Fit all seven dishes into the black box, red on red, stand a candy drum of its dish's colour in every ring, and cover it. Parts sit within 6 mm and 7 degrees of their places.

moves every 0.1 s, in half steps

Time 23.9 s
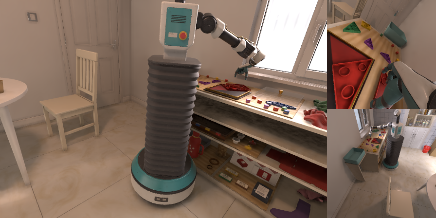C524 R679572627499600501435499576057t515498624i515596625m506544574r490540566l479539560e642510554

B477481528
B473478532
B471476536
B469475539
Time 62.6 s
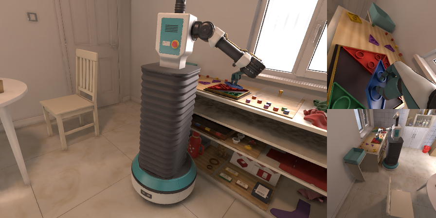C524 R649580590500600502480498598005t515534624i516564625m506544565r490542558l478541552e628531491

R404500495498430501500
R404504492498432501500
R414510489500440500500
R428518491501452502500
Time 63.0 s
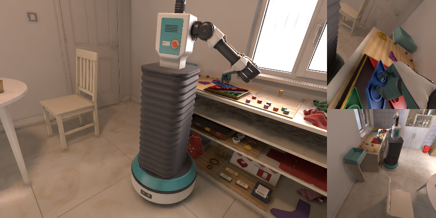C524 R633580589499600502443498582005t515534624i516564625m506544565r490542558l478541552e624539495

R453524492498470501500
R473526496498484501500
R492518499
R496510501
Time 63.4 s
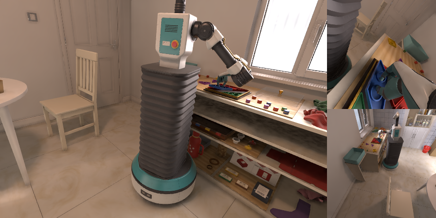C524 R625586587499600501429498570005t515534624i516564625m506544565r490542558l478541552e619546497

R498502501500500500500
hold
hold
hold
hold
hold
R498498501
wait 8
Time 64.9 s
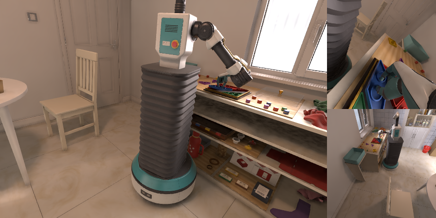C524 R625587587498600501429498570005t515534624i516564625m506544565r490542558l478541552e618547498

R500502503500502500500
R501508502
R501512502500502500500
R500514500
